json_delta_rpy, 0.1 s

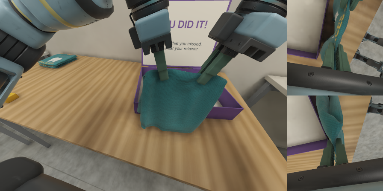R 475 -65 236, -5 30 -95, -98 -17 0, 6. L 463 29 239, 6 -31 -95, -98 -18 0, 7. Base. Head 15 42. Camera 241 22 360, 72 19 -67, 26 -97 0

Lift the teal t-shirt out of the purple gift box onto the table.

{"right": {"position": {"x": 3.7, "y": 0.7, "z": 0.1}, "grip": 0.05}, "left": {"position": {"x": 3.6, "y": 1.0, "z": -0.4}, "grip": 0.05}}
